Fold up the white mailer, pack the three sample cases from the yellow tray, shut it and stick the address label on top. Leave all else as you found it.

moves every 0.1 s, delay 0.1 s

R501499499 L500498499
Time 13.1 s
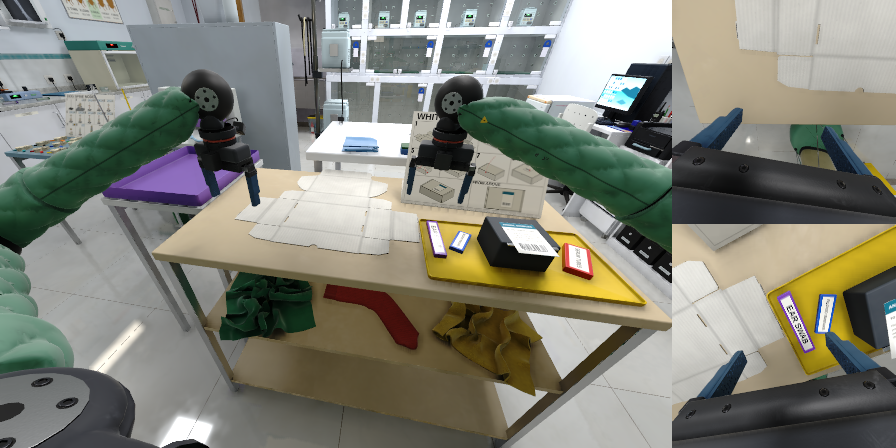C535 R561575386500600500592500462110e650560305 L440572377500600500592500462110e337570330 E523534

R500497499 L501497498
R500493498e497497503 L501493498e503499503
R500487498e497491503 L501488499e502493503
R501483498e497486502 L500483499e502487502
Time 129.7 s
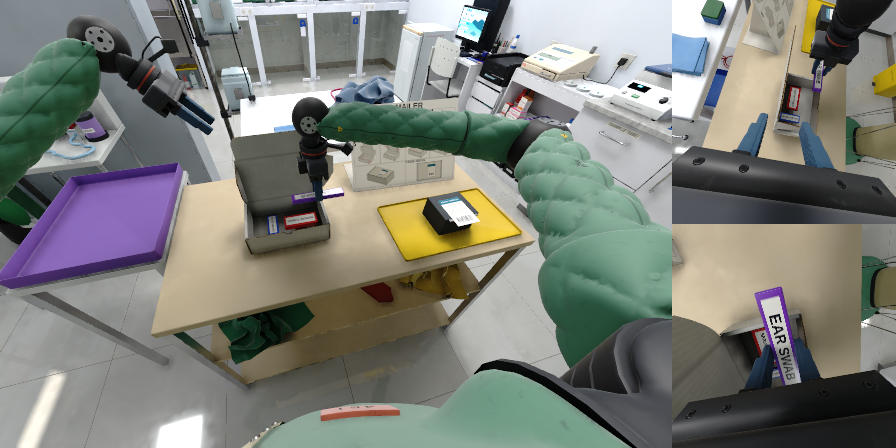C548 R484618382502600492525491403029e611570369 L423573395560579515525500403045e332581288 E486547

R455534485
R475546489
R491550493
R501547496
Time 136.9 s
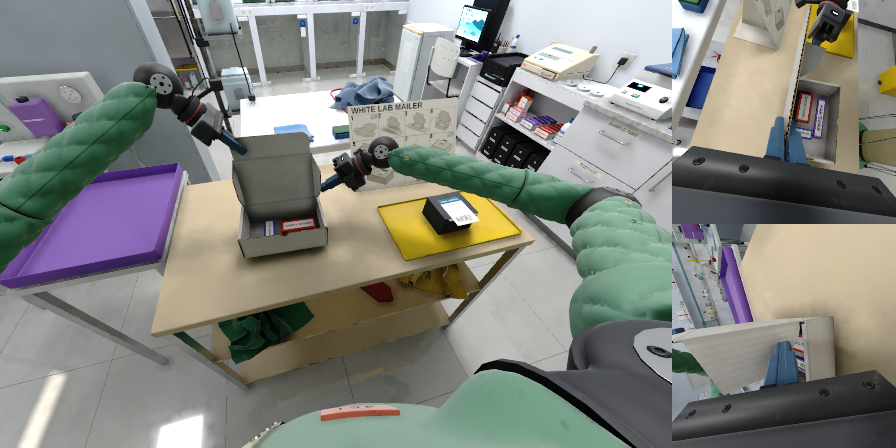C548 R487625399417556496555582514000e644594341 L437592399559580514524500403003e338590293 E486547

R498499498
hold
R498499498
R495500496
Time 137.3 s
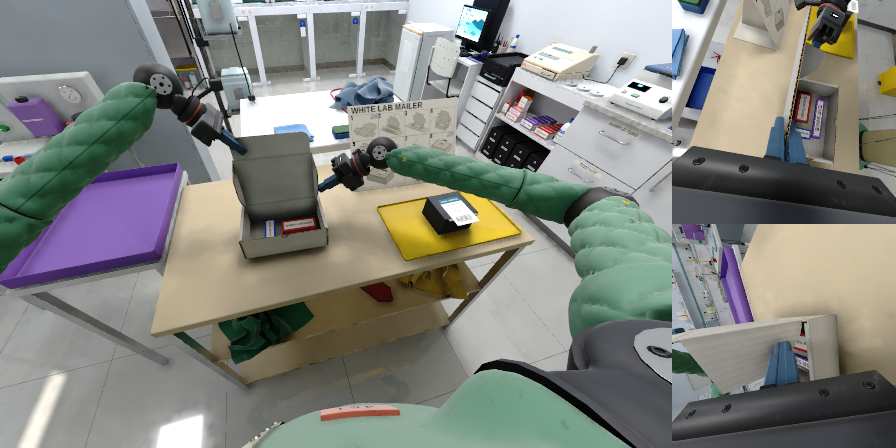C548 R487625399417556496555582514000e644594341 L437592399559580514524500403003e338590293 E486547

R491500494501501500500
R488500491502502500500 L501499498
R485500489503503500500 L501499497
R483501491503504500500 L502499494
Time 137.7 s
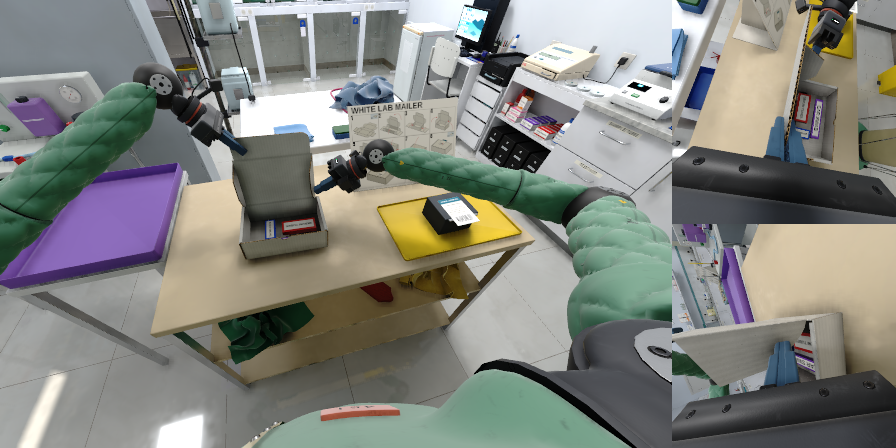C548 R483625397417556499555582515000e643595342 L438592399559579514524499403003e338590293 E486547

R481501494503504501500 L503499491
R481501501502503501500 L503499489
R483500507501502500500e481504513 L503499489
R487500513501501500500 L503499491
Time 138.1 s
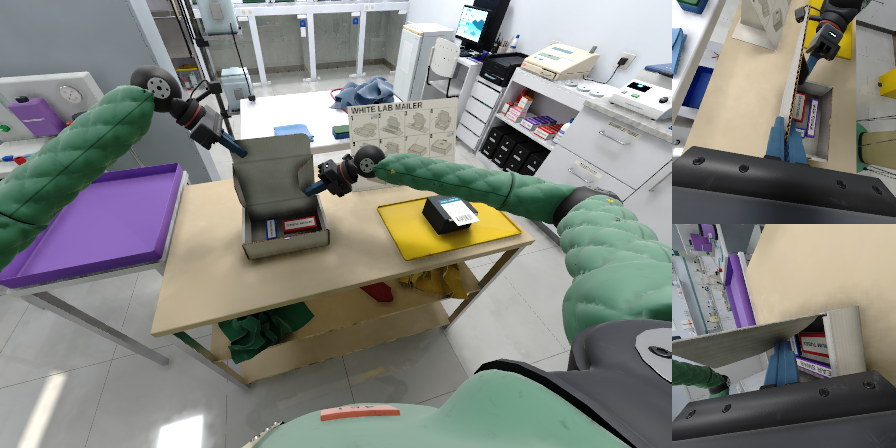C548 R476626396417555505555582514000e640596344 L438592395559579516525500403003e336591291 E486547

R491499514 L503499493
R495499508
hold
hold
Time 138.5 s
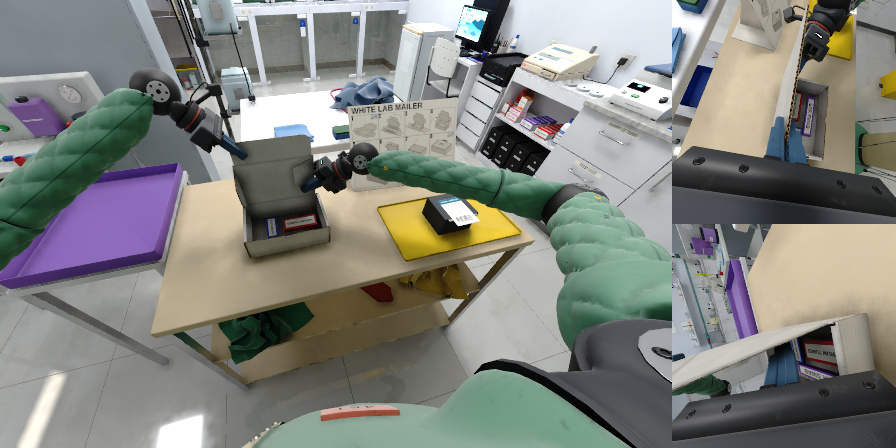C548 R473627401417555506556582515000e635597347 L439592393559579517526501404003e335591289 E486547

hold
R498499502
R497499504
hold
R500498499
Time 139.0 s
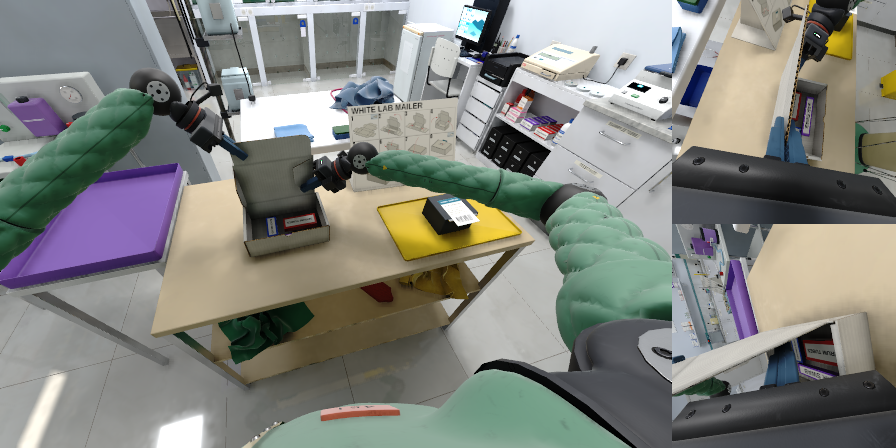C548 R473627402417555506556582515000e635597348 L439592394559579517527501404003e335591289 E486547

R512498490499498500500 L500499500
R525499483497495499500 L499499503
R534499486496494499500 L499498504
R535498495496493499500 L499498504
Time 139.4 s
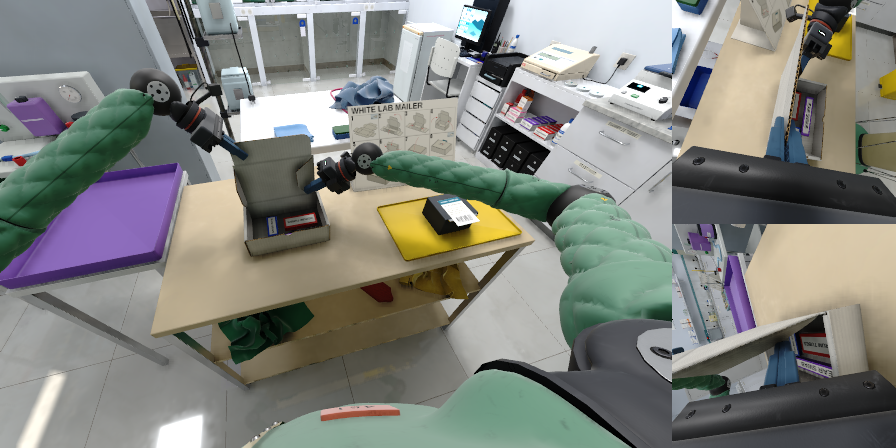C548 R478627398417556502556582515000e639596345 L439593394560579516526500403003e336592289 E486547

R532499506495493499500 L499499503
R527499514495493499500
R516499511497495499500
hold
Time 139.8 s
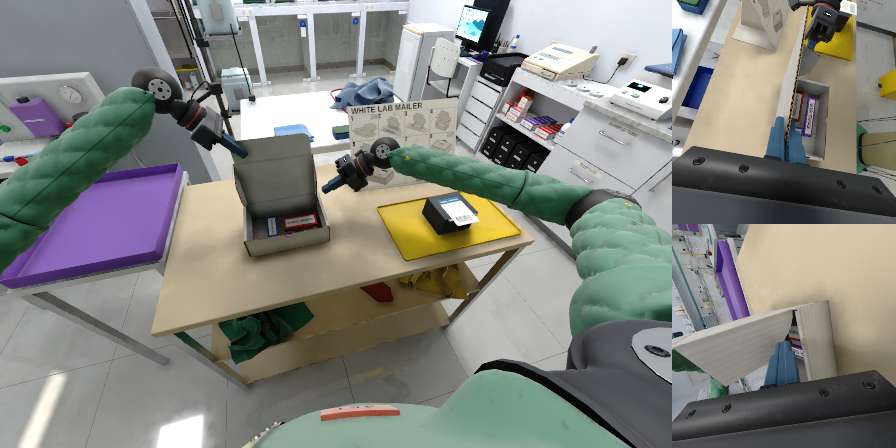C548 R491627401418557490555582515000e645595340 L439592396560579516525500403003e336592291 E486547

L499498498
R499498498
hold
R499500501
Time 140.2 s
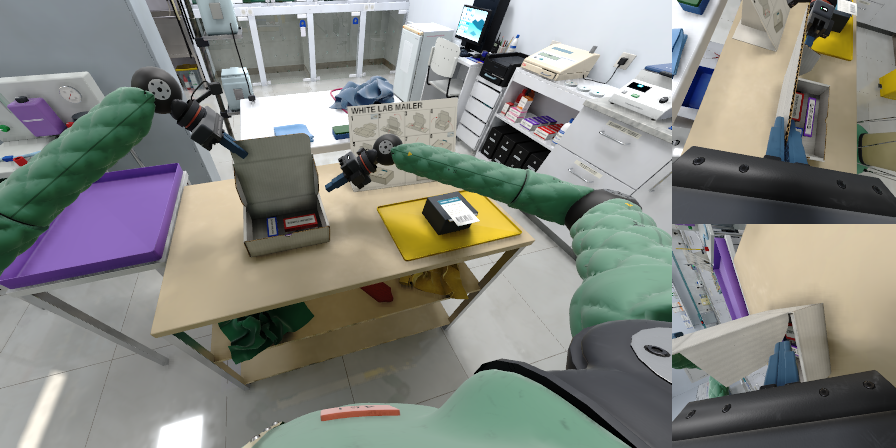C548 R493627402419557489555582515000e645595340 L439592396559579516526500403003e336591291 E486547

R497508514498497496500e481503515
R494517528497494493500e467505525
R488522532496493491500e457507531
R481525526495493492500e453510530 Le502499504
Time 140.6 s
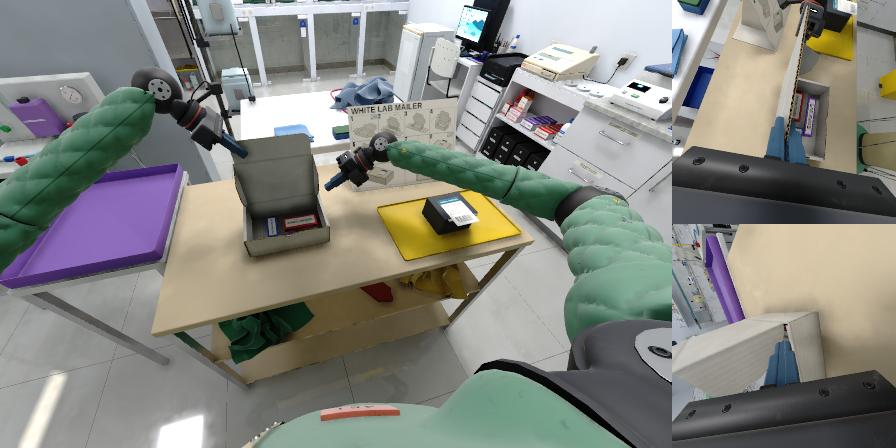C548 R491630408422560484558580516000e639596345 L439592396559579516526500403003e336592291 E486547

R472522514495493495500
R465520502495493498500
R462516492494493501500
R464512486494493503500 L500498498502500501500
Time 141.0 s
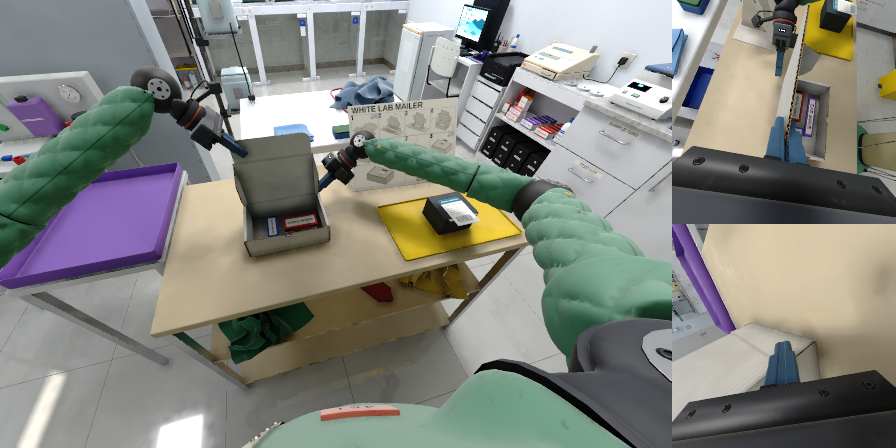C548 R481641415429564471562576516000e622600354 L439592396560579516526500403003e336590290 E486547

R472508483495494504500 L500498498512500503500
R482505484496496503500 L499499498522501506500
R492501489 L500499495528501508500
L501500494530500508500
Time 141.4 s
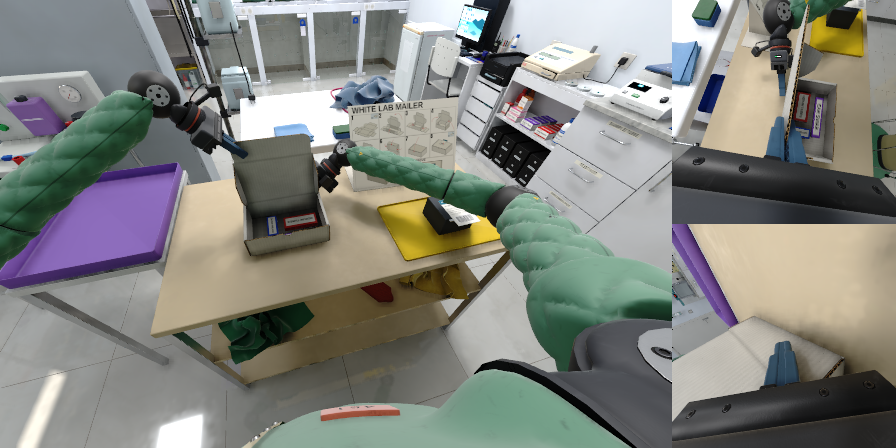C548 R469645409429558459558580515000e611607357 L439592395556578528525517405003e334591286 E486547

L501501494530499508500
R500499499 L501501495530499508500
L501502495531499508500
L502503496530499507500
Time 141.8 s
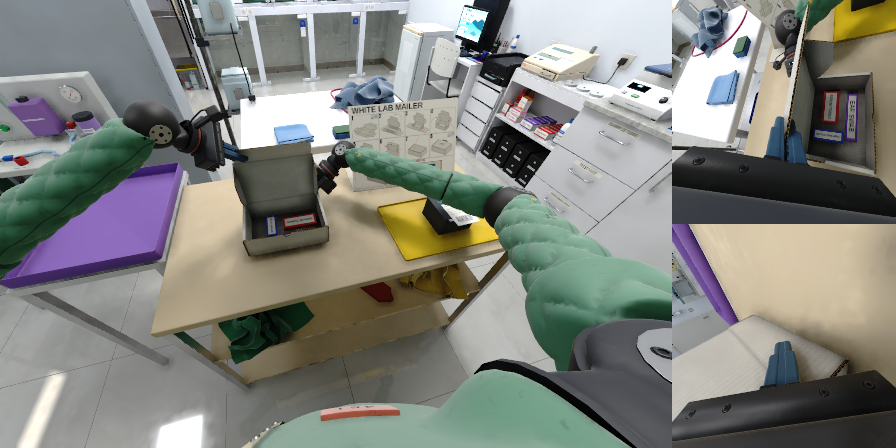C548 R468645408429558459557581515000e610607357 L439593393548565559520557420003e329596275 E486547

R501499499 L502504496531499507500
L502504496531499508500
L501504496531499508500
L501504497531500507500
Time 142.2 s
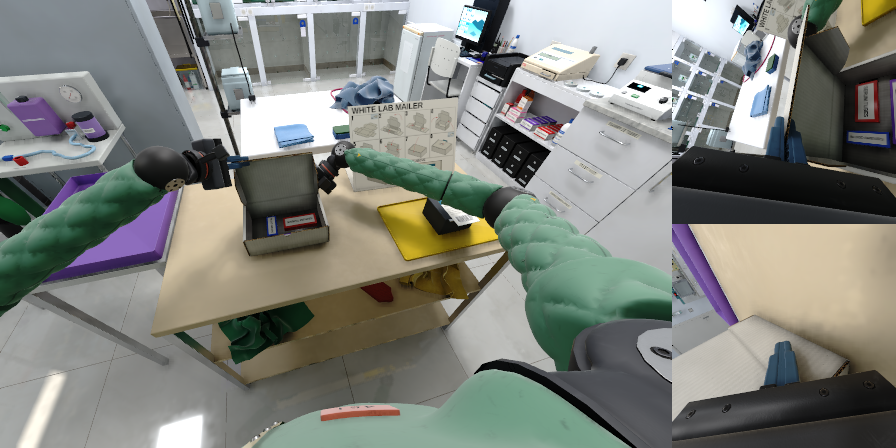C548 R468645408429558459557581515000e611607357 L440595392543539581512587452003e328606264 E486547

L500505499530500507500
L500505500531499507500
L500505500531498507500
L501505500529499507500
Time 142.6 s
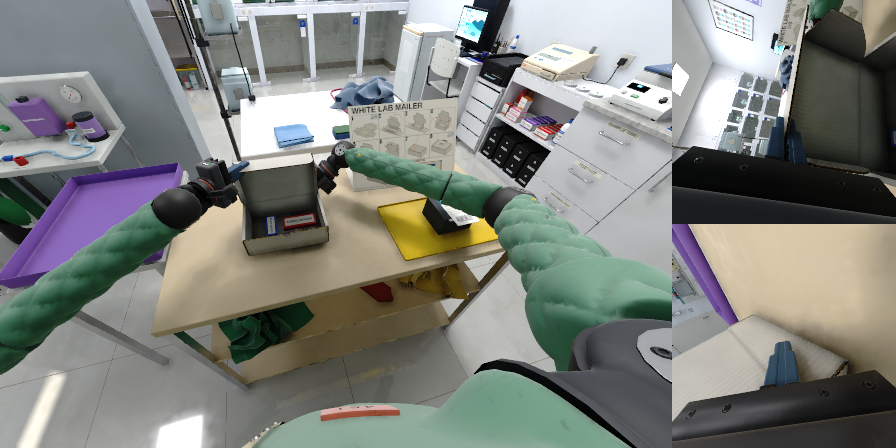C548 R468645408429558459557581515000e610607358 L440597391541506591501600492003e333624252 E486547

L500503500518499504500
L500500500506499500500
L500496500491499497500e495489511
L500493500479499494500e479466523
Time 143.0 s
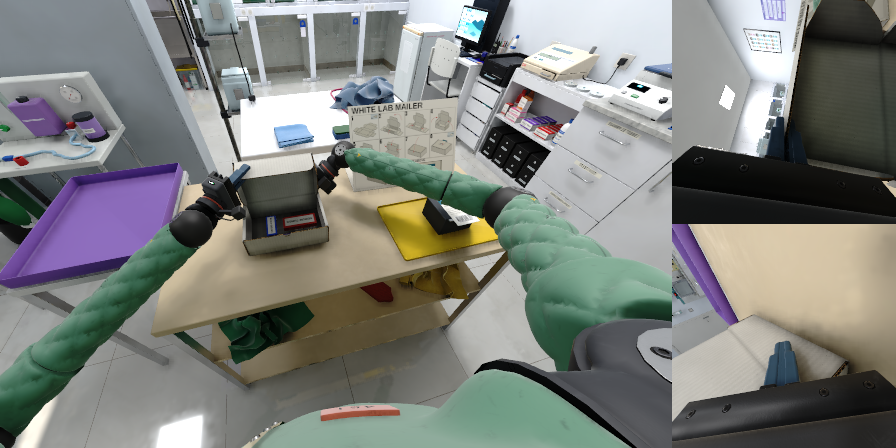C548 R468645408429558459557581515000e610607358 L440599391541485590495598518003e344641245 E486547

L501492500473499493500e472451530
L500492500471499493500e474447533
L500492500470500493500e479448533
L500492501470500492500
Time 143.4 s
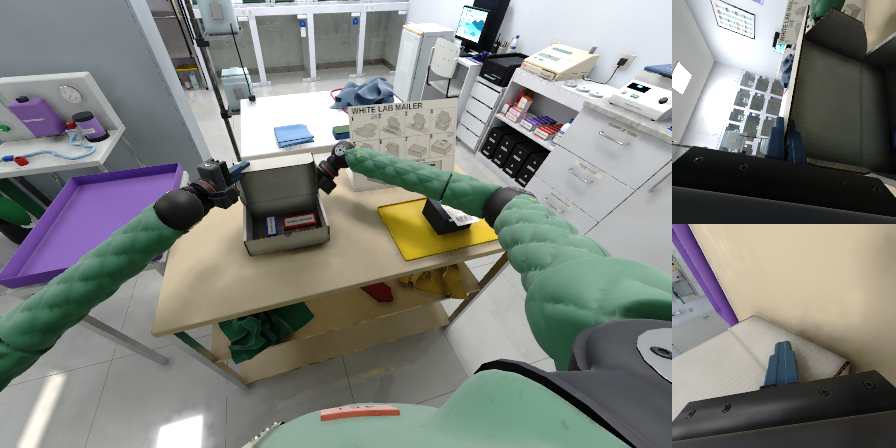C548 R468646408429558459557581515000e610607358 L440597392540514591505598483003e333623255 E486547

L499492502472500493500
L500493502474500494528
L500495500484500496500
hold
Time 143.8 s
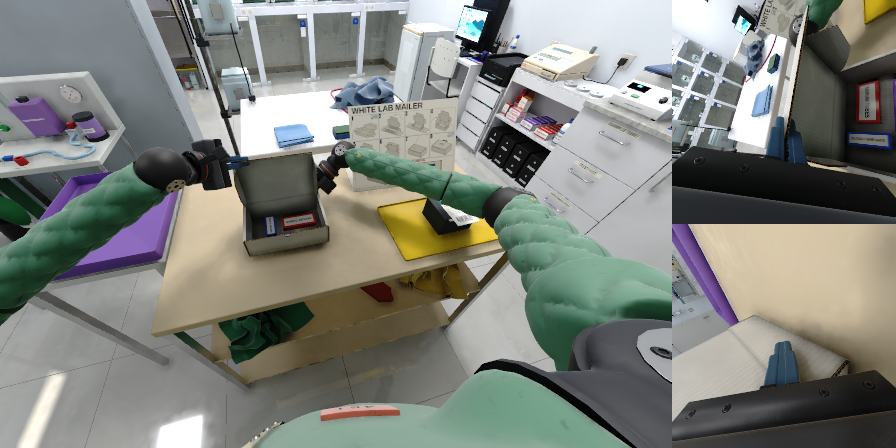C548 R468646408429558459557581515000e610607357 L439595392543545578514582445003e328606266 E486547

hold
L499496497500500500500
L491486483498500500500
L482474467496500499500
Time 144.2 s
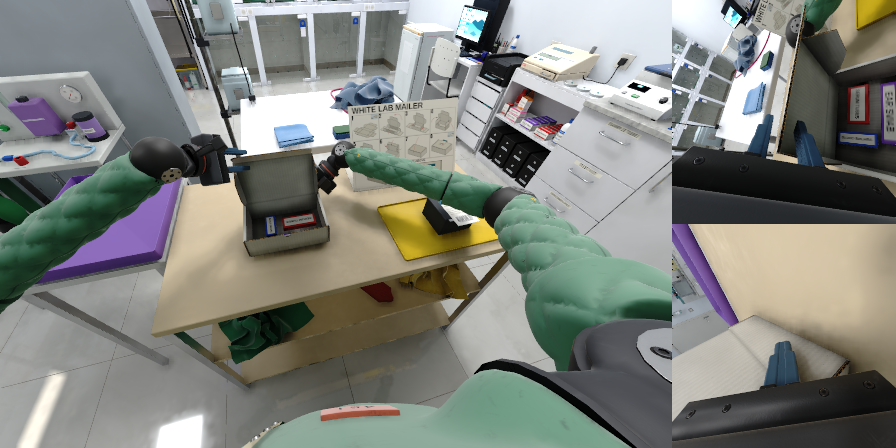C548 R468646408429558459557581515000e611607357 L439594392544549575515579440031e328604267 E486547

L489468469492499501500
L504469481486498504500
L520475496479498506500
L529481504474497507535
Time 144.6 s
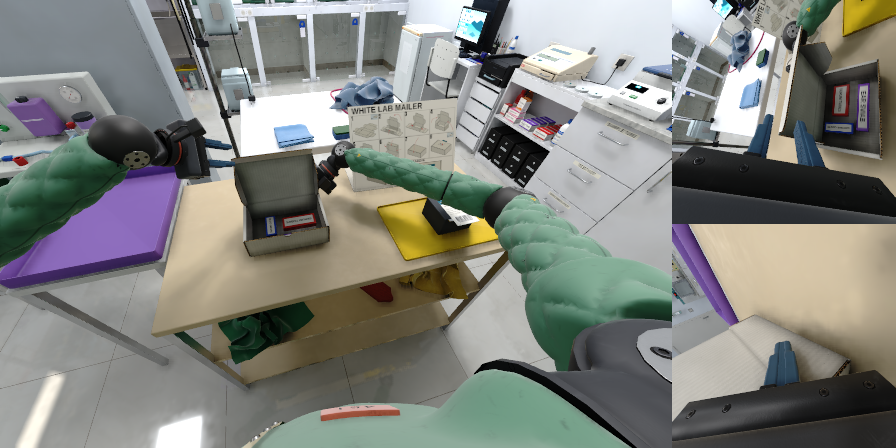C547 R468645409430558459557580515000e611607358 L436583382542558570515571432031e324594266 E486547

L533487508472497508500
L533493509472497508500
L532498511472496508500
L531502513472496508500
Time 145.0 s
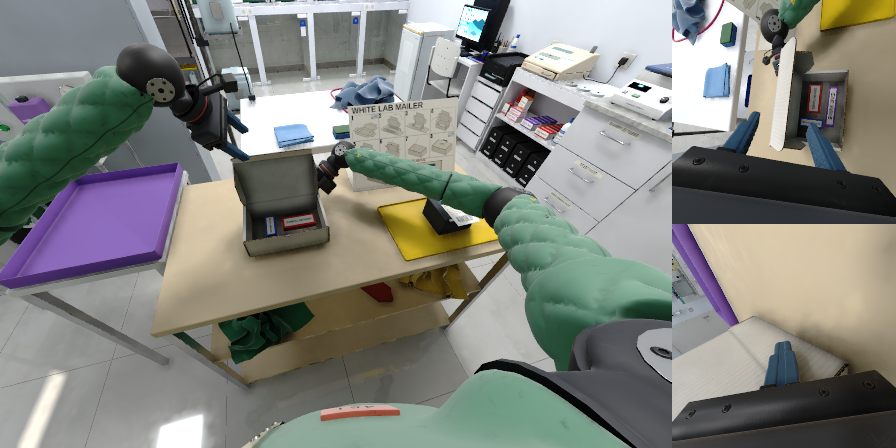C548 R468646408429558459557581515000e610607357 L447578384532584543513541410066e336582293 E486547

L527506516473497508500
L525509519472497508500e547477548
L521512522472497508500e542460542
L515514523473496508500e539451536
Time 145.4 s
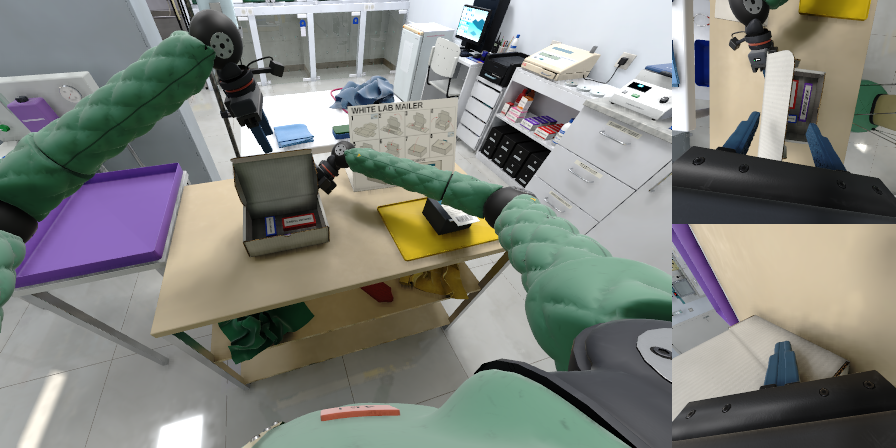C548 R468646408429558459557581515000e610607357 L459581392520598506515502401066e355573317 E486547

L509516523474496508500e539456531
Re493503502 L505518523476497507500e542467529
L501517522485498504500e534477522
Re492501503 L499514519e523483513
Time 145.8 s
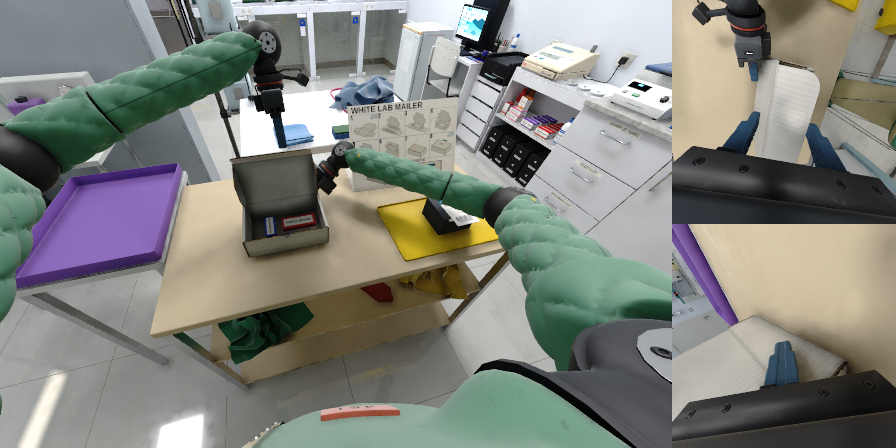C548 R468646408429558459557581515000e610607357 L464589402510594468522467408066e370554329 E486547

L498508509e511492506
R499498498500500500500 L498502502501500500500
L499498499
hold
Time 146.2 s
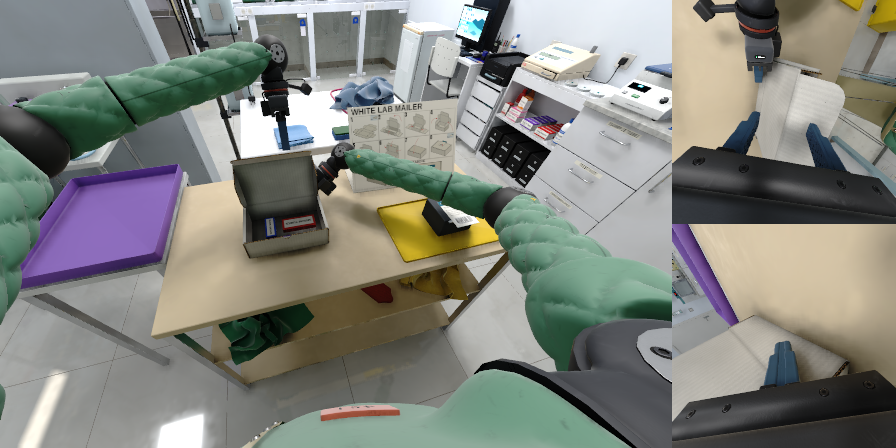C548 R468647407429558459557581515000e610607356 L464594407509593463523462410066e374550332 E486547

hold
hold
hold
R499498499 L499499499
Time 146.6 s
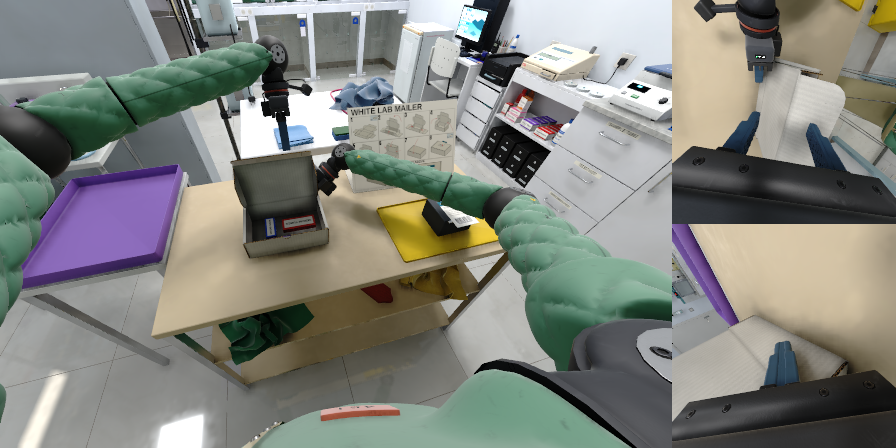C548 R468647407429558459557581515000e610607356 L464595407509593463523462410066e375550332 E486547

hold
hold
hold
L502503485
L504508471
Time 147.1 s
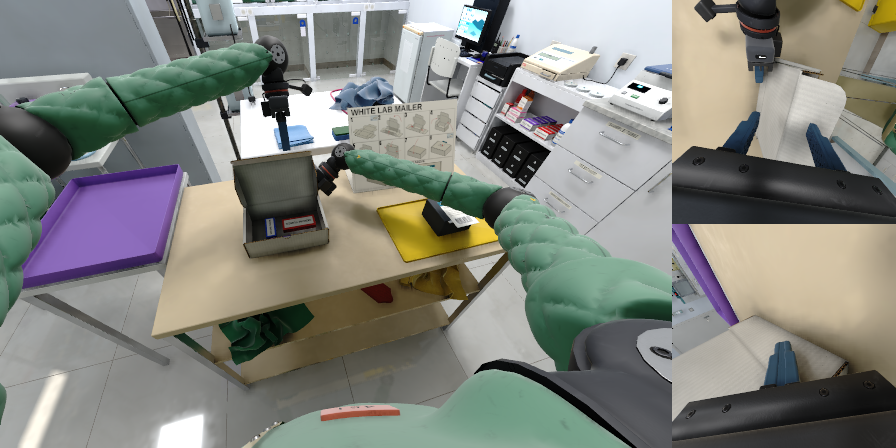C548 R468647408429558459557581515000e610607356 L464595407509593464523462410066e375550332 E486547

L506514463
L508519461501501500500
L508523464504501501500
L508527467507500501500
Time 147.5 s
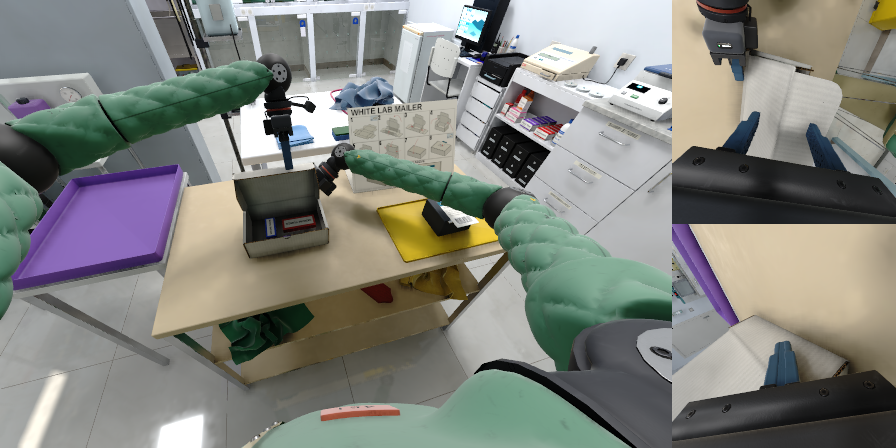C548 R468647408429558459557581515000e610607357 L467602392508593465523464410066e368555328 E486547

L506528473510500502500e487511491
L504529478513500503500e490508493
L503529483515500504500e492509494
L502527487516500504500e494509495
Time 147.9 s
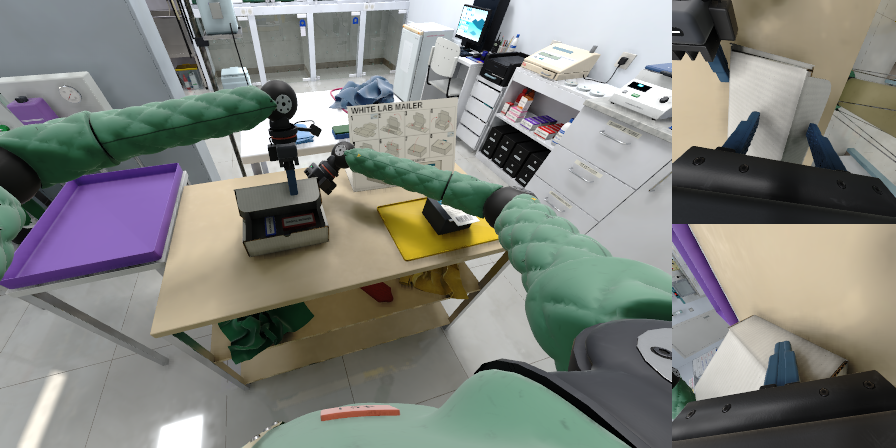C548 R468646408429558459557581515000e610607357 L470613382505598480524479405066e362557324 E486547

L501525491518500504500e494507495
L500523493518500504500e495505496
L500517494516500504500e498505498
L500512495513500503500
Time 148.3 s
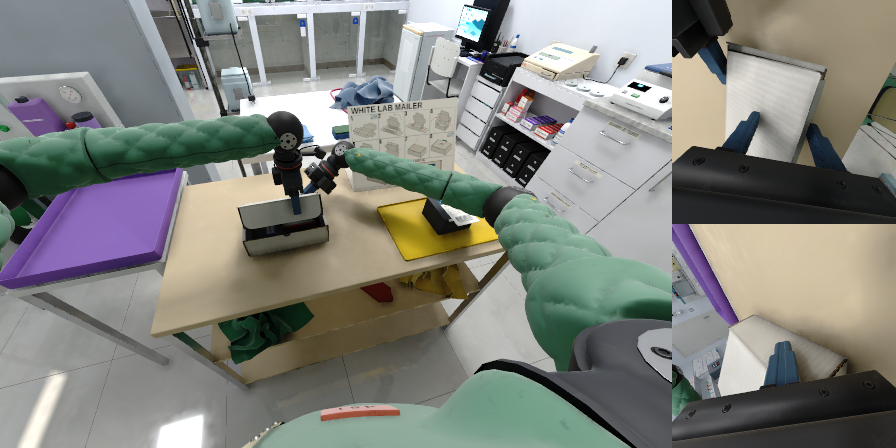C548 R468645408429558459557581515000e610606357 L471623378499600504525504403066e359558322 E486547

L500506497508501502500
hold
L499499500501500500500
hold
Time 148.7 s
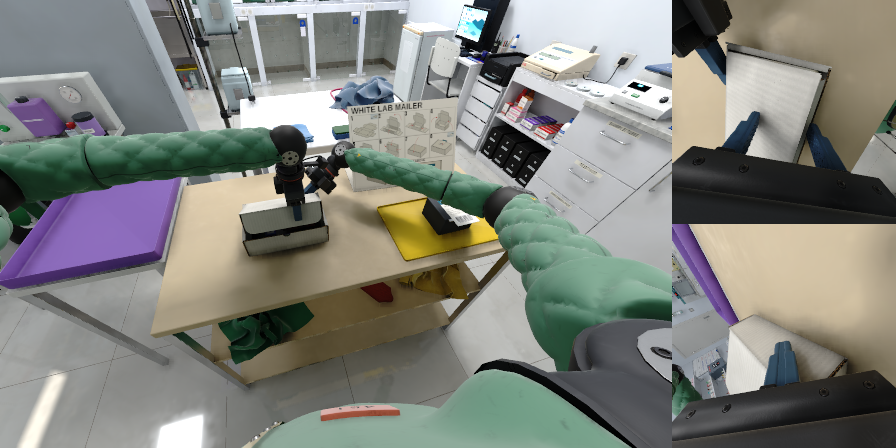C548 R468646408429558459557581515000e610607357 L471626377497599513524513404066e358559321 E486547

L499499501
L498501502503500501500
L496504503505499501500
L497507501507499502500
L498508499509500502500
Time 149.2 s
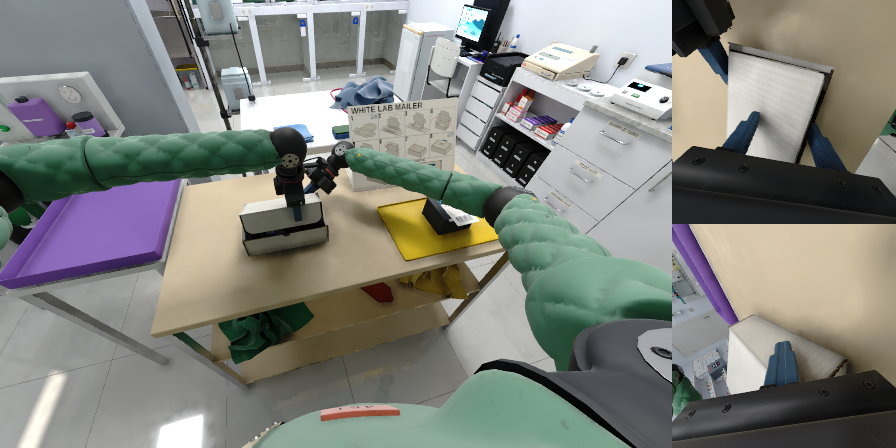C548 R468646408429558459557581515000e610607357 L471627378496599516524516404066e357559321 E486547

L500509496511500503500
L500509494511500503500
L500508494504500501500
L500508494497500499526
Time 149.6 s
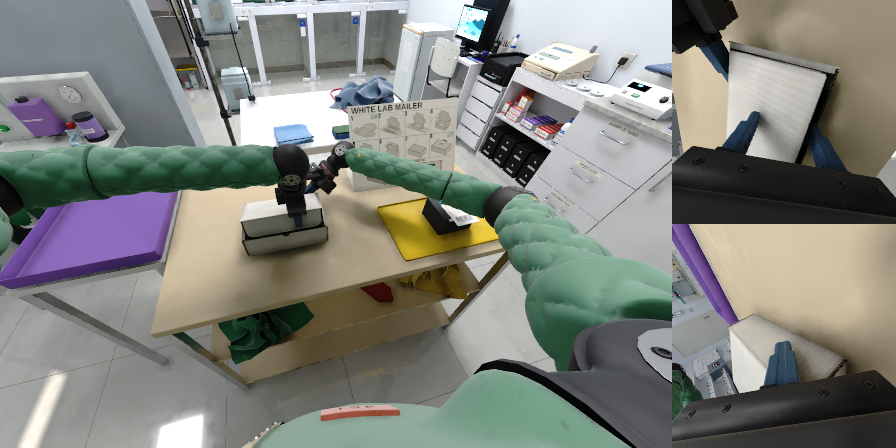C548 R468646408429558459557581515000e610607357 L471631376493595529523530408067e357561320 E486547

L502508490490500498500
L503508486486500497500e502509501
L502506489484500496500e502508501
L500505494485500496500
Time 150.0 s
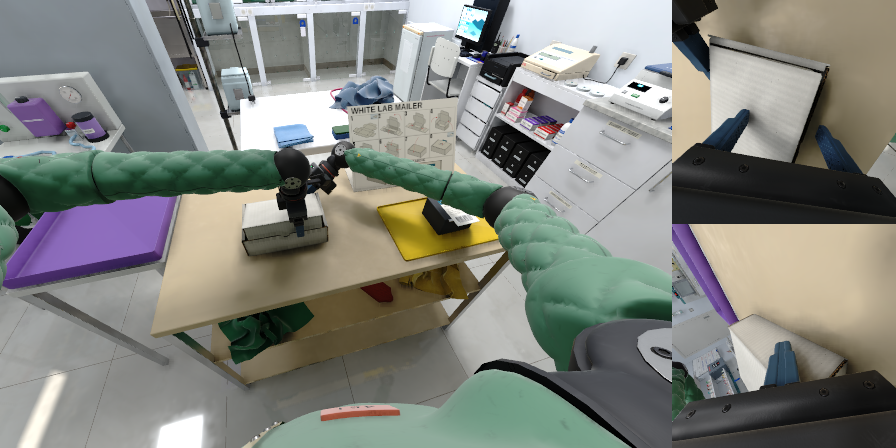C548 R468646408429558459557581515000e610607357 L472634373495598519524519405093e357564320 E486547

L499506498488500497500
L499507499492500498500
L499505499495500499500
L500501499498499499500
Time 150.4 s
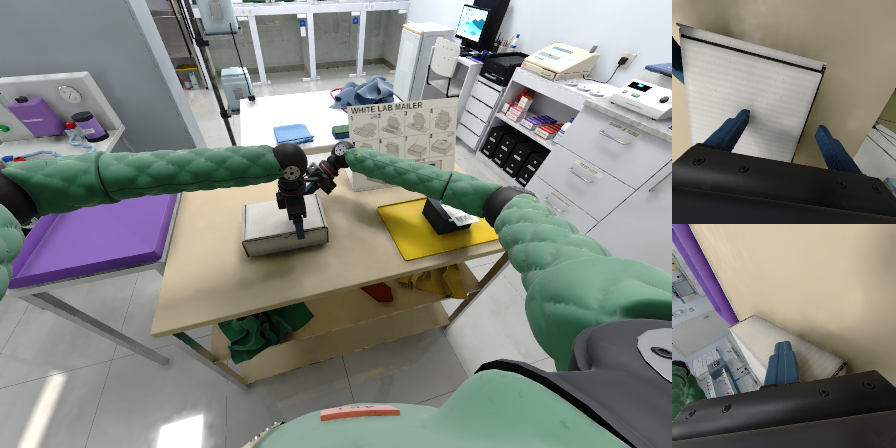C548 R468646408429558459557581515000e610607357 L472637372499600502524502403093e358566320 E486547

hold
hold
R504484502 L499485499
R511468504 L498471499500498500500
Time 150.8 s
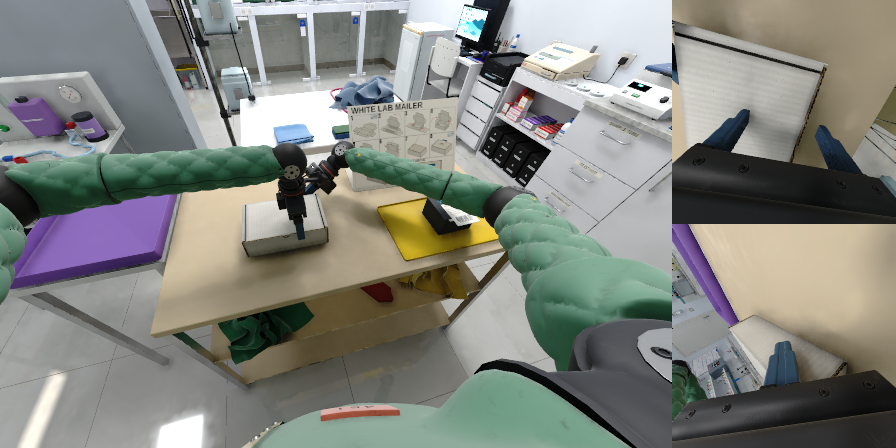C548 R468646408429558459557581515000e610607357 L472637372500600500525500403093e358567320 E486547

R523456501505504498500 L496466500500487500500
R534454495509509495500 L492470501500475500460e496489498
R545458487512512493500 L488475502500469500460e494490496
R550466480514513493500 L483478506500468500460
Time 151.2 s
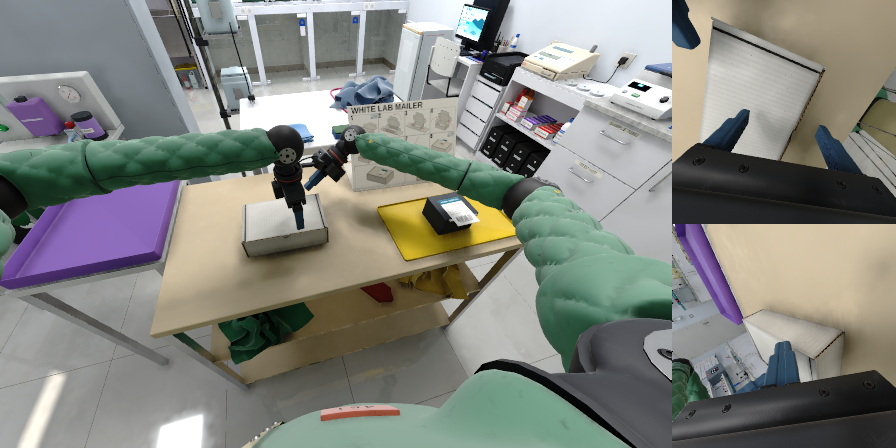C548 R477630408429562467561578516000e621598355 L471626372500600500542500409093e356561319 E486547

R552475477514513493500 L480484509500469500460
R554481476513513493535 L477489512500469500472
R557487476510514498500e556474456 L476492513500468500500
R558492475507515504500 L476494512500468500500e492499493
